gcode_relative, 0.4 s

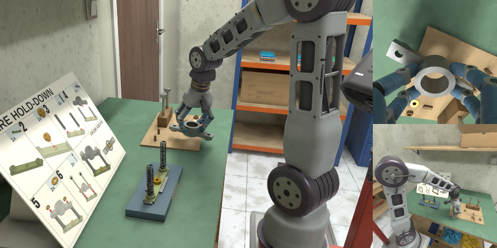R 638 -294 70, 15 -18 -97, 89 46 6, 42, tips 19 -29 146, 18 29 146, -18 28 146, -18 -28 146. Base. Camera 491 690 533, 15 -90 -42, -98 -18 3

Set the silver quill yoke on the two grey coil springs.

G91 G1 X-0.2 Y0.3 Z2.2 A0.0 B0.0 C0.0 S27.1
M100 (thumb) -0.4 -0.3 0.0
M100 (index) 0.0 0.3 0.0
M100 (middle) 0.0 0.0 -0.1
M100 (ring) 0.0 -0.2 0.1
